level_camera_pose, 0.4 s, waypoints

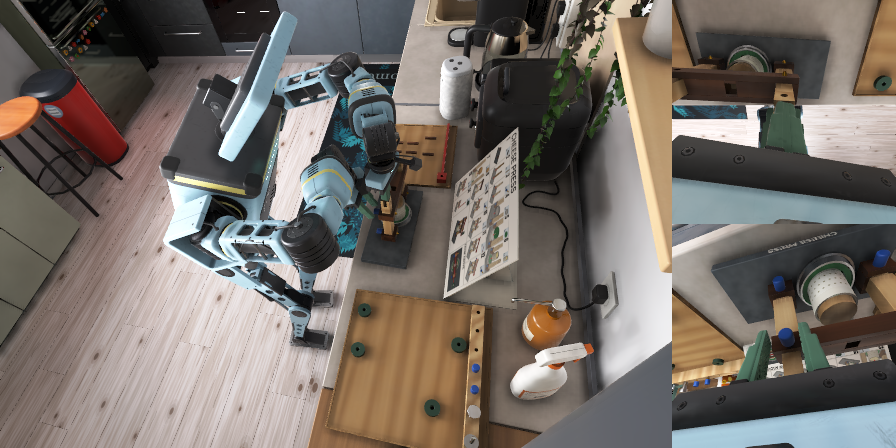R -63 974 732, 44 89 -12, 28 -1 96, 34. L -18 904 720, 0 100 0, -45 0 -89, 0. Base. Camera 2028, -14 81 57, 99 17 0
R484744433544589488528499596034 L496726430500600500455500411000 B500500500

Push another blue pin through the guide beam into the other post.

R476736423540591488535497594034 L499718442500600499455499411000
